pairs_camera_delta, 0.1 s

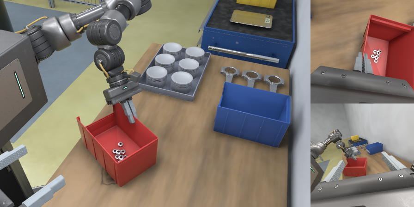R -216 117 532, 62 -45 64, 78 38 -50, 110. L -72 49 945, 34 92 22, -77 40 -50, 3. Camera 1671, 2 -75 -66

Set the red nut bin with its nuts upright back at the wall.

R: position x=+0 y=+0 z=+0 | L: position x=+1 y=-5 z=-4 rotation rx=+0.4 ry=+0.4 rz=-0.3 grip=-3
